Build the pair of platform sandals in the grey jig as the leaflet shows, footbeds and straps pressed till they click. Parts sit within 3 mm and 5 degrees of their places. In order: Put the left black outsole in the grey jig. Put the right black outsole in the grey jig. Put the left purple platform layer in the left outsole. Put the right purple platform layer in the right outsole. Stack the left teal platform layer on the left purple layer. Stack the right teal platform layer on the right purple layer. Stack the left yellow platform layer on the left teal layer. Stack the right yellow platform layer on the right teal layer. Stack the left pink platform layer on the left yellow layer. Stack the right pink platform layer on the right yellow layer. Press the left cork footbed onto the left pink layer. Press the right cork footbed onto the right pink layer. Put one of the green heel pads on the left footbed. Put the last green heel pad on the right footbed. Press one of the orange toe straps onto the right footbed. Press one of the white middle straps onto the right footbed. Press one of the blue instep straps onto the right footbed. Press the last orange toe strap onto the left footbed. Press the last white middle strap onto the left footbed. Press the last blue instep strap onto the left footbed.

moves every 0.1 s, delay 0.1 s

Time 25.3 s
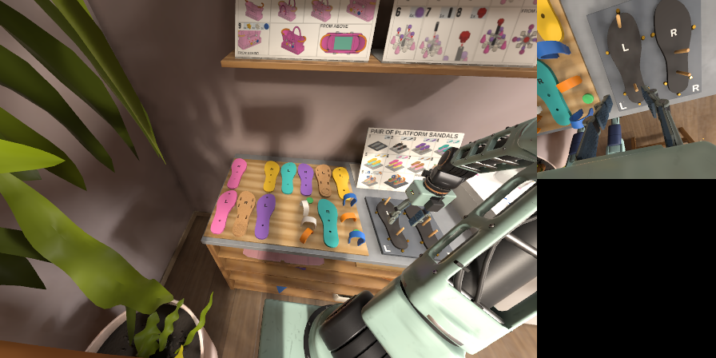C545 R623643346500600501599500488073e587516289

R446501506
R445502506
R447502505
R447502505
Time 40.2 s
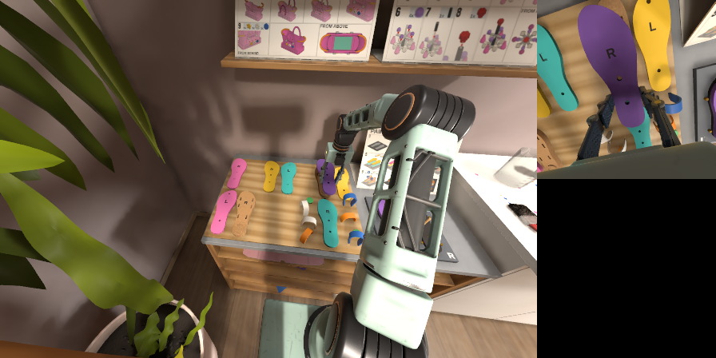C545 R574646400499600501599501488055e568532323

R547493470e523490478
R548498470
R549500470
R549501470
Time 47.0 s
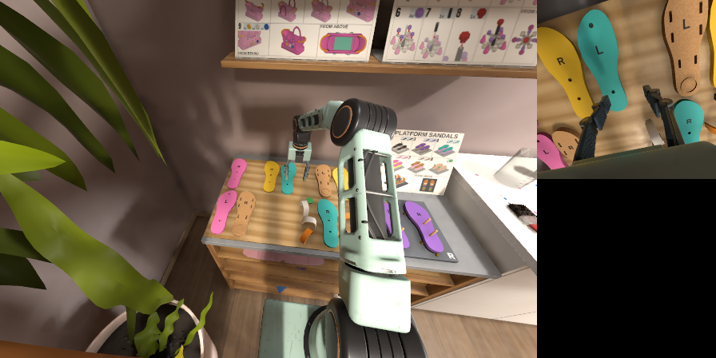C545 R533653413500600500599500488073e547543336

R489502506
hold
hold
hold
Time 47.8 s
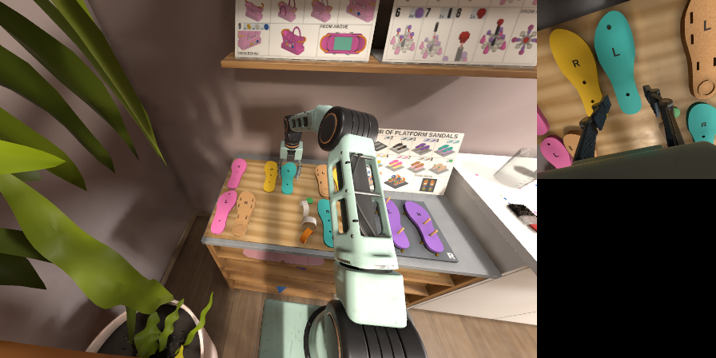C545 R526656416500600500599500488073e543548339

R499520502
R500517501
R500514500
R500507500
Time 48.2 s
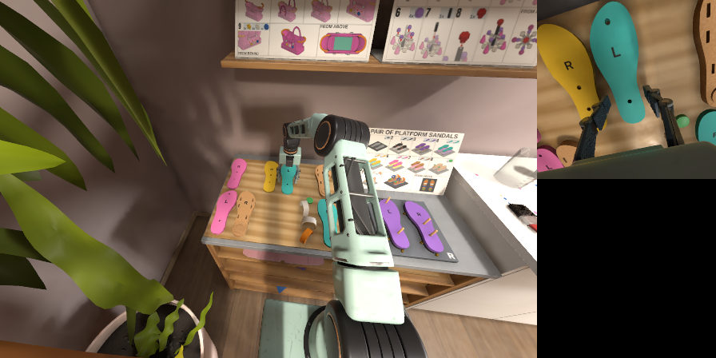C545 R526664417500600500599500488073e543553341

R500503500
hold
R500500499500500501460
R500500500500500501460
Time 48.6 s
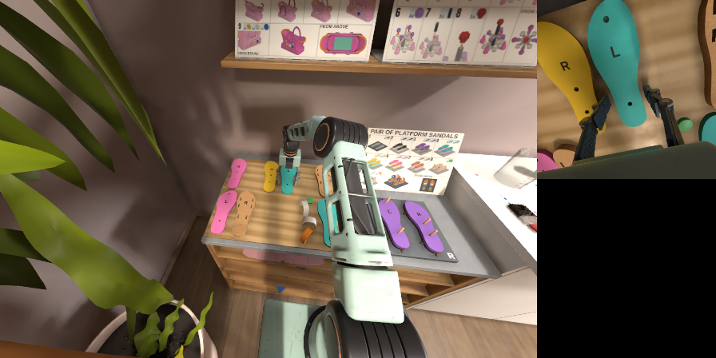C545 R526666417500600500599500488073e543554342

R500500500500500500460
R500500500500500500460
R500500500500500500460
R500500500500500500490
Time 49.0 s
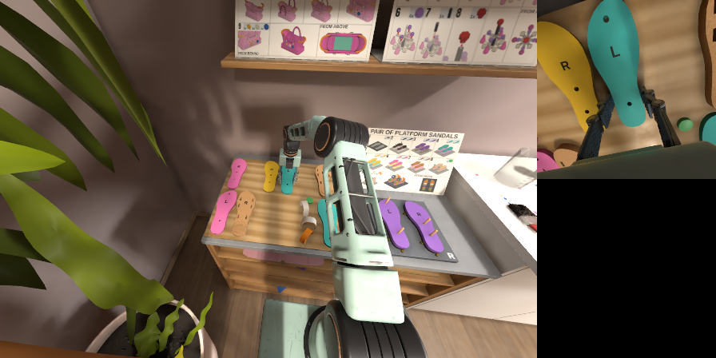C545 R526666417499600500599501488056e543554341

R500500500500500500490
R500500500500500500490
R502495499
R504487497
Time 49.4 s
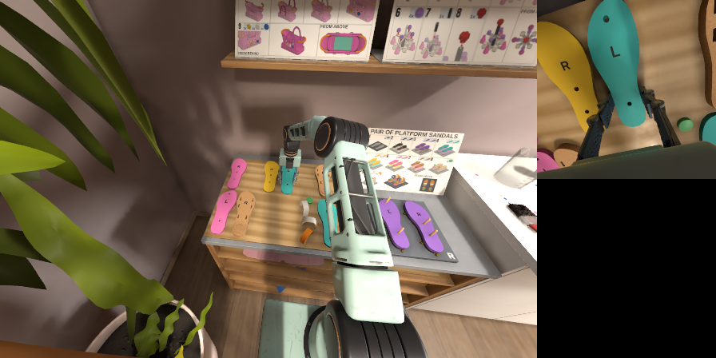C545 R526666417499600500599501488055e543554341

R513479492
R525477484
R535479477
R540481474
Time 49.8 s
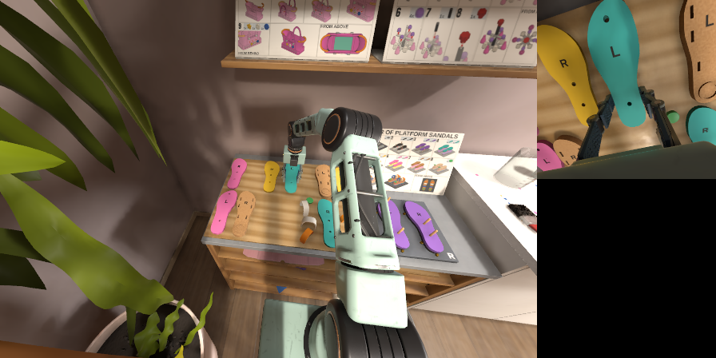C545 R532659413499600501599501488055e547546337

R541483473
R542485472
R542486472e524479478
R542486472e524481477
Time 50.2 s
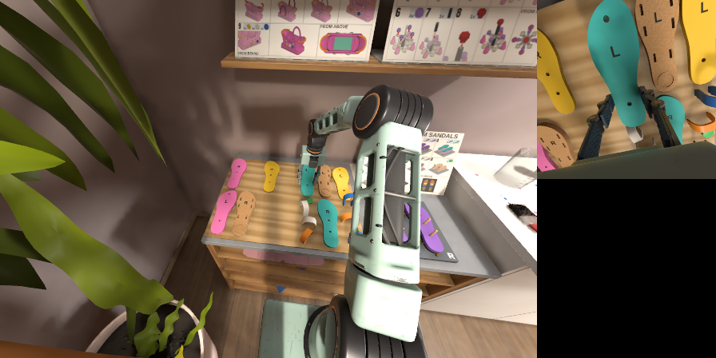C545 R550651402499600501599501489055e557533328

R543487472
R542487472
R543488472
R543490472
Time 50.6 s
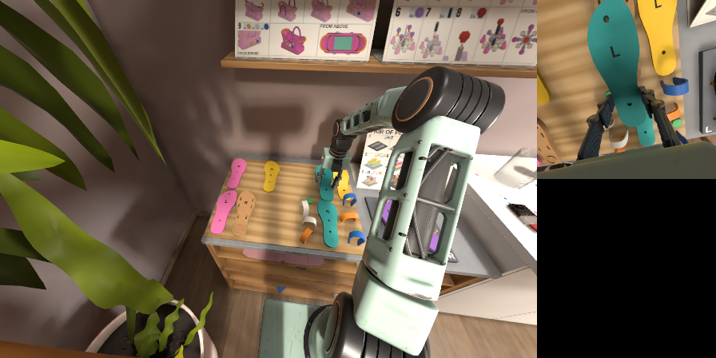C545 R568645390499600501599501489055e566524317

R544493472
R544496471
R544499470
R544500471
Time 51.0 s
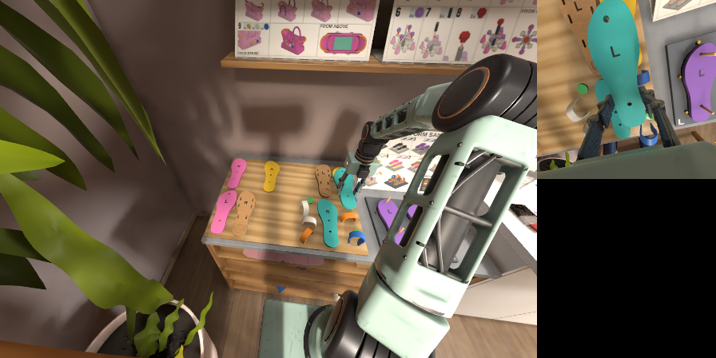C545 R587642377499600501599501489055e574520308

R544501471
R544501471
R544502470
R545502470
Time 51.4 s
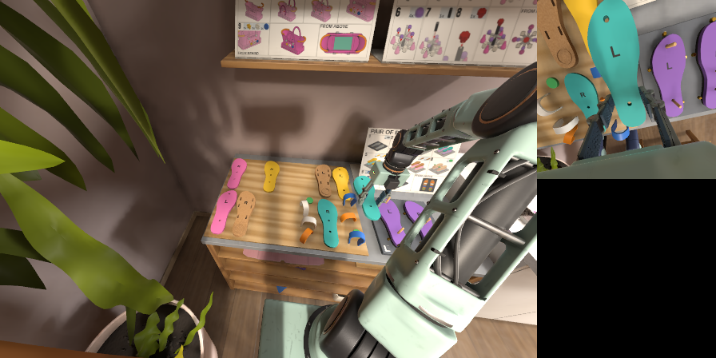C545 R606642365499600501599501489055e581518300

R543504472
R541505473e521506485
R535506476e519507487
R525506484e512506492
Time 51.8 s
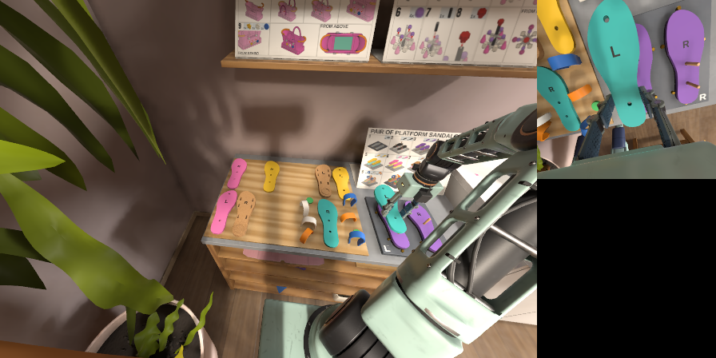C545 R625644353499600501599501489055e589520293

R513505491e506504497
R505502497e502501500
hold
hold
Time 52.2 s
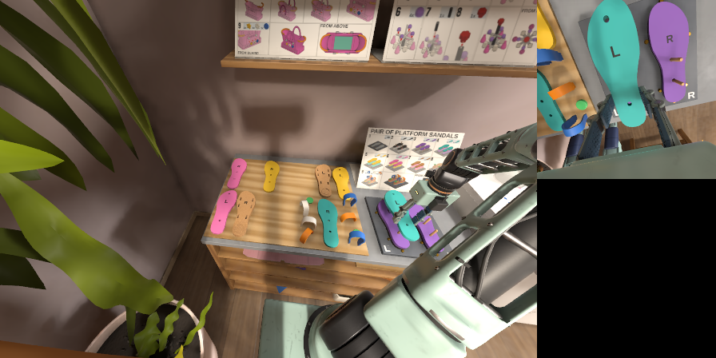C545 R632646348499600501599501489055e593522291

hold
R499506500500499500500
R499511499
R499512500501499500500
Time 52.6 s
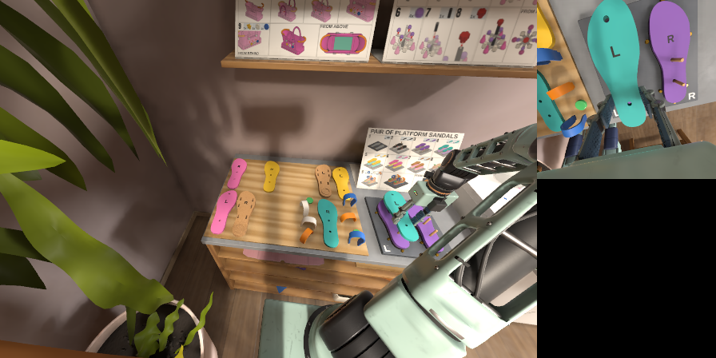C545 R632648348499600501599501490055e593522292

R500509500
hold
hold
hold
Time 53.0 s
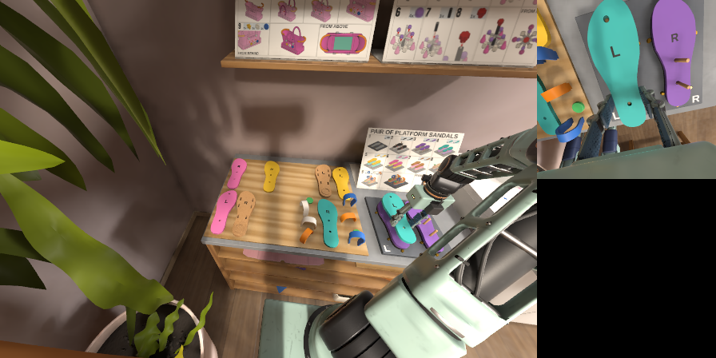C545 R632651348499600501600501490055e594524292

R500510500
R500520500
R500522500
R499516500500500500518
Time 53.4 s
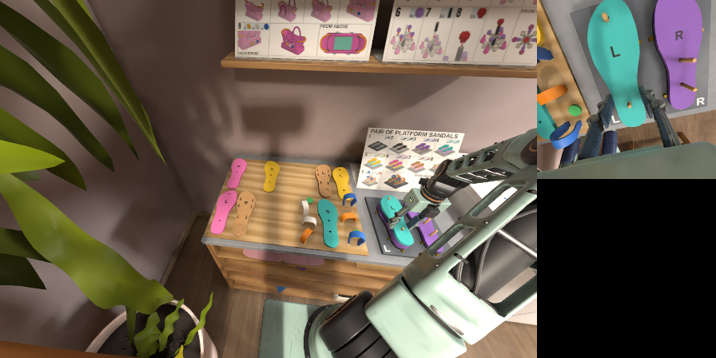C545 R632656348499600501599501490055e596526293

R499508500
R500503500
hold
R500498500
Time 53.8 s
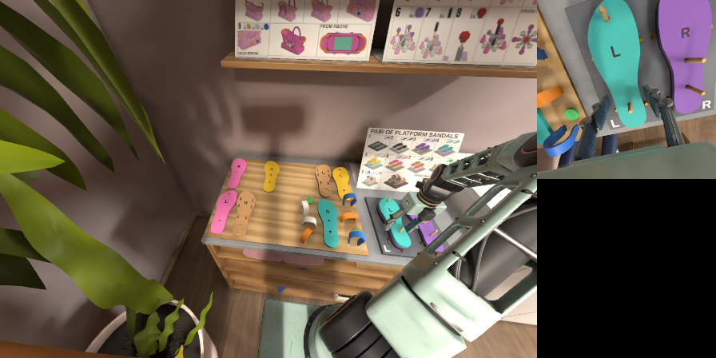C545 R632659348499600501599501490073e597528295

R499491500
R495482500
R486473501
R475470502
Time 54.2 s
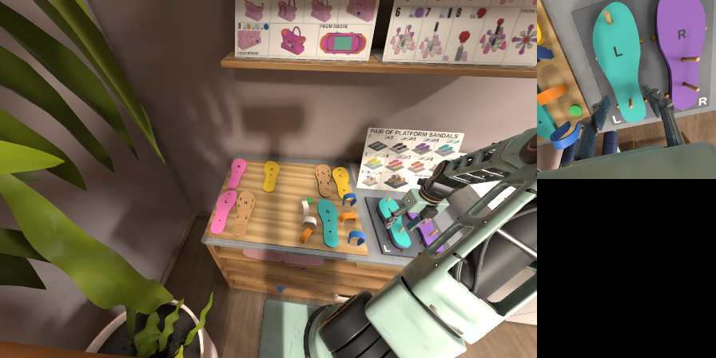C545 R630654348499600501599501490073e596526294

R462480502
R453493501
R449501502
R449504502
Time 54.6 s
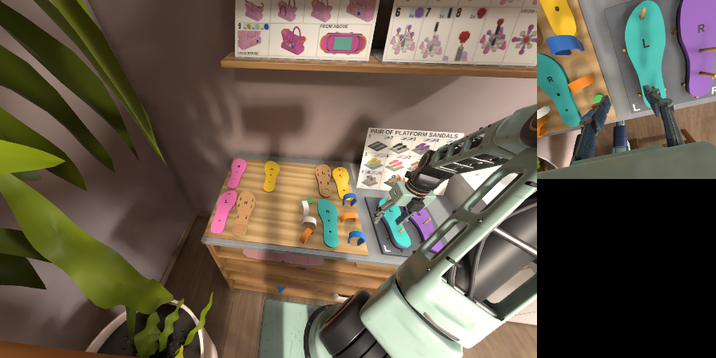C545 R613647348499600501600501490073e585516292

R448506502499501501500
R448507502
R450506502
R450506502
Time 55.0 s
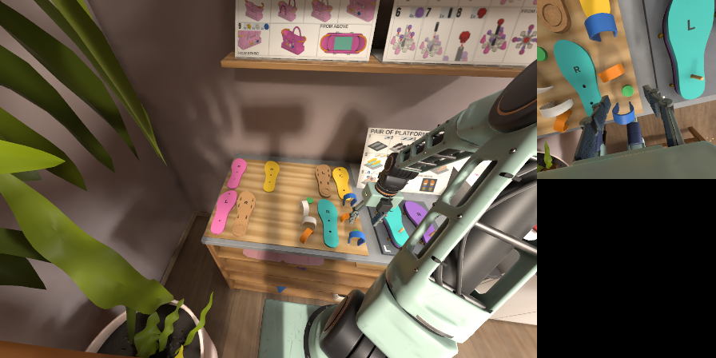C545 R591650349499600501599501489073e575512295

R450506502
R454505502
R465503502
R477502501
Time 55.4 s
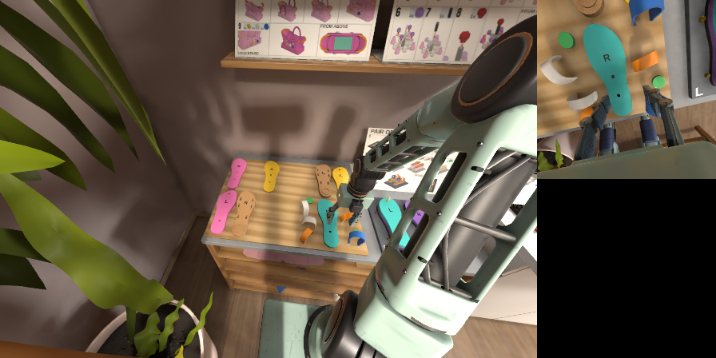C545 R570652349499600500599501489073e566510299

R489502501
hold
hold
hold
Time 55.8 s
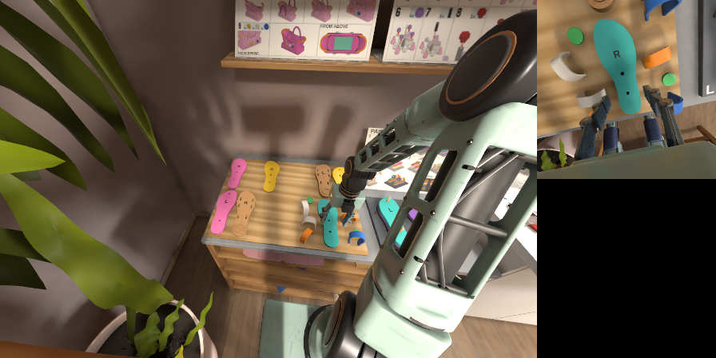C545 R566653350499600500599501489073e563510300

R500507499500501500500
R500516499
R500524499e508513517
R501527500e508515519
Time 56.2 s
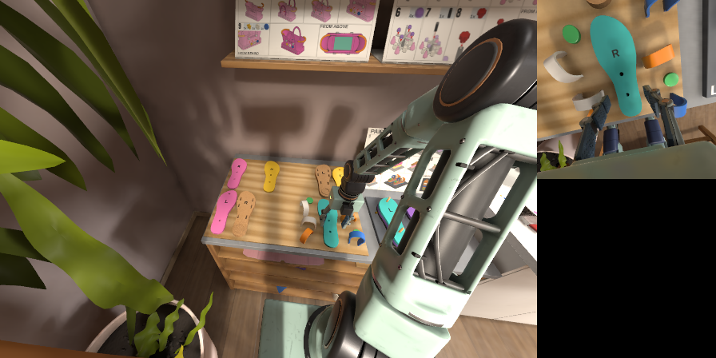C545 R566657349499600500599501488073e564512302

R501523500e504514517
R500516500e501509512
R500507500e500504506
Re500502502
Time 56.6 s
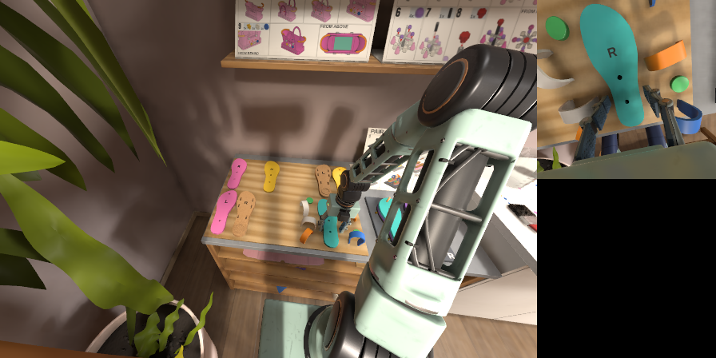C545 R566666349499600500599501488073e566517309

hold
R500500500500500500460
R500500500500500500460
R500500500500500500460
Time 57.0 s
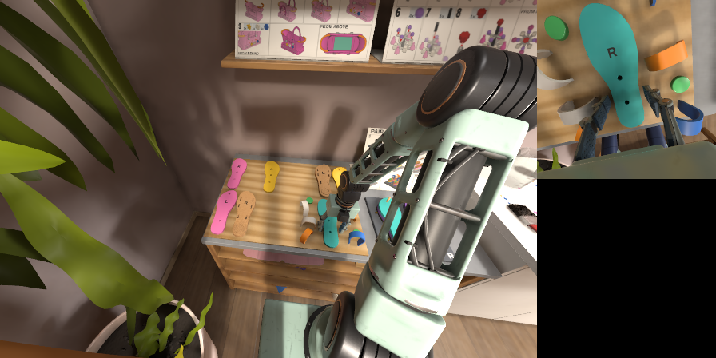C545 R566666350499600500599501488071e566518310

R500500500500500500460
R500500499500500500460
R500500500500500500490
R500500500500500500490
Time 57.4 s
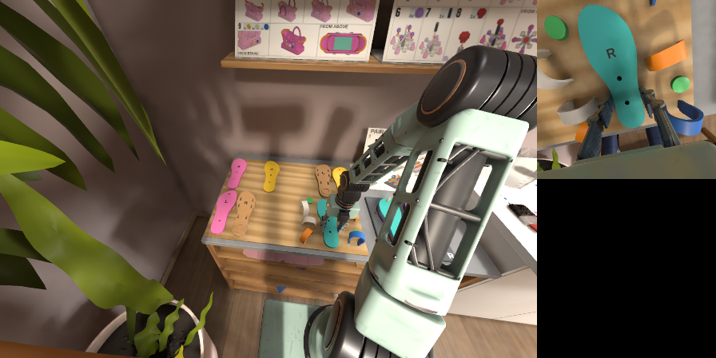C545 R566666349499600500599501488055e566518310

R500500500500500500490
R500498500
R500490500
R501479500
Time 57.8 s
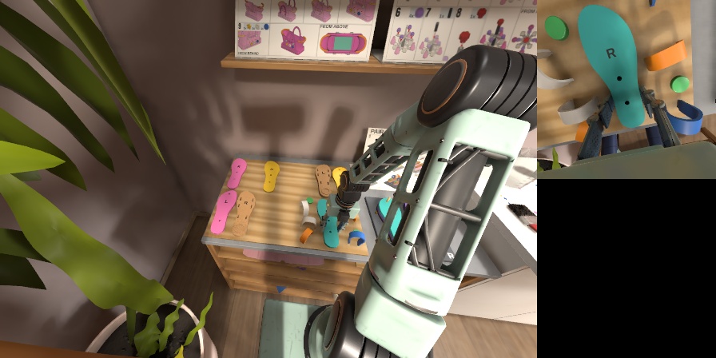C545 R566665349499600500599501488055e566518309

R505466500
R513456499
R524458498
R535467498
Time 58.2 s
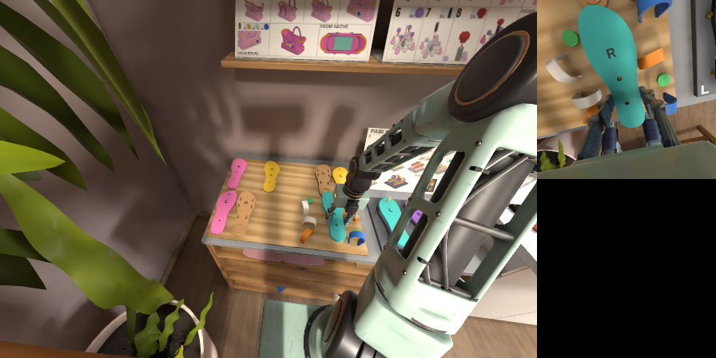C545 R570650349499600501599501488055e565510299

R545481498
R552493497
R555500496
R556501496
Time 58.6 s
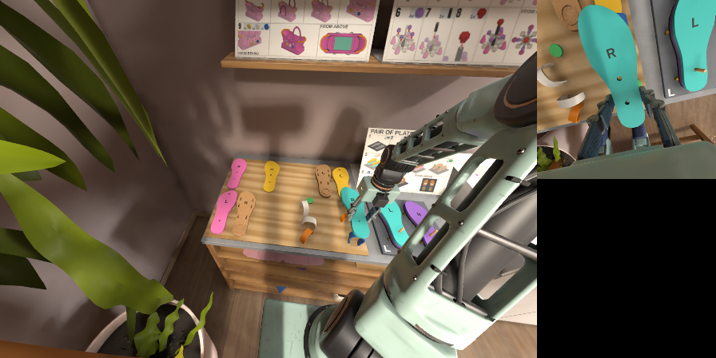C545 R590643348498600500599502488055e570508291

R555501496
R554501496
R554501496e526514497
R554501496e527516497
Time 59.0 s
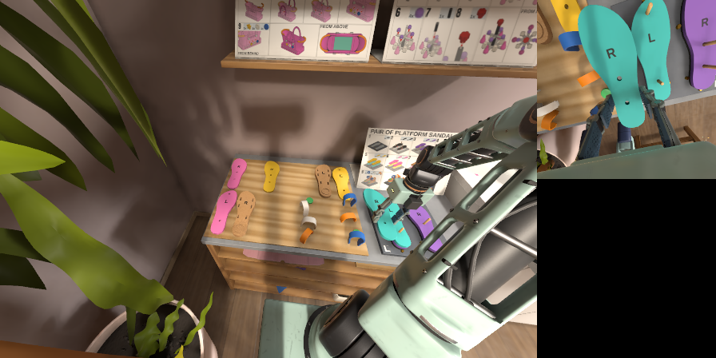C545 R614643347498600500599502488055e581513291

R554502496e526518498
R554502497e525519499
R553502497
R553502496
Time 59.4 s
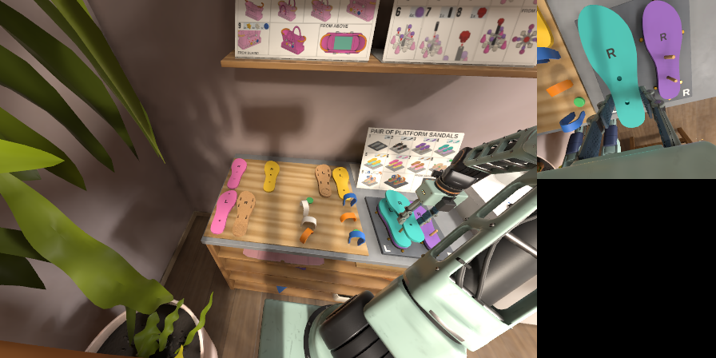C545 R638644346498600500599502488055e593521290

R552503497
R548504497
R537505498
R524505499
